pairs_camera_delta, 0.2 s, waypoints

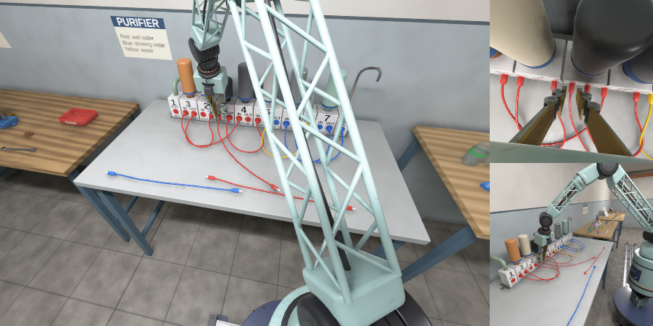R -128 -244 1055, 5 50 86, 98 14 -14, 27. Base. Head -24 45. Camera 651, 0 -71 -70

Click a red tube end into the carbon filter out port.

position x=+30 y=+14 z=-71 rotation rx=-0.1 ry=+10.8 rz=+11.0 | base forward=+0 left=+0 turn_left=-0.1 | head pan=-0.4 tilt=-0.2
